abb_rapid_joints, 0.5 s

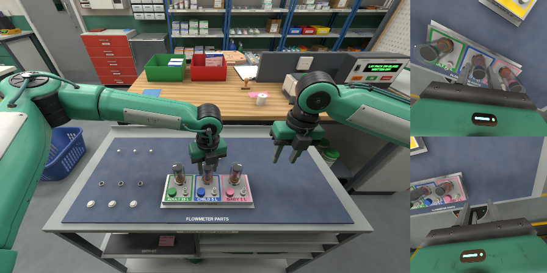R joints 88 55 -73 125 99 -103 71, 457 -232 203, -2 1 -100, -1 -100 -1, 42. L joints 101 18 -103 108 -83 78 -76, 488 -8 110, 0 0 -100, 27 -96 0, 39. Torso joints 569. Base. Head 0 41. Camera 140 -1 568, 75 0 -66, 0 -100 0
T_ROB_R: MoveAbsJ [87.7,54.6,-72.7,124.5,98.6,-103.4,71.3], vmax, fine, tool0;
T_ROB_R: g_MoveTo 41.9;
T_ROB_L: MoveAbsJ [100.8,17.8,-103.1,107.8,-83.3,77.8,-76.4], vmax, fine, tool0;
T_ROB_L: g_MoveTo 39.4;
Set_torso [569.4];
Set_base [0.0,0.0,0.0];
Set_head [0.1,41.1];

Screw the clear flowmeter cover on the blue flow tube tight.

T_ROB_R: MoveAbsJ [87.6,54.6,-72.8,124.6,98.5,-103.3,71.3], vmax, fine, tool0;
T_ROB_L: MoveAbsJ [99.6,18.0,-101.9,108.2,-84.8,78.8,-105.2], vmax, fine, tool0;
T_ROB_L: g_MoveTo 33.6;
Set_torso [570.5];
Set_base [0.0,-0.1,0.0];
